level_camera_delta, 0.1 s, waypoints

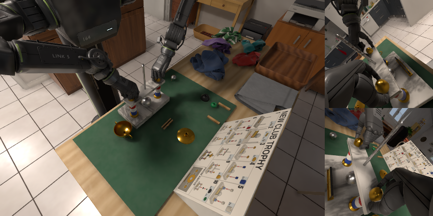R -122 483 426, -2 100 0, 100 2 -8, 21, tips 14 16 105, 13 63 105, 6 36 56, -9 35 49, -18 35 45. L -5 483 553, 2 100 1, 61 -2 79, 22, tips 13 -16 104, 12 -63 105, 6 -36 56, -8 -35 49, -18 -34 44. Base. Camera 657, 2 79 61, 100 -3 0

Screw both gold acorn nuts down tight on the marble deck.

R501499500501449499501t500499500i500500500m500500506r501498504l501498504 L497497501499450502501t500501500i500499500m500500505r500501506l501501505 B500500500
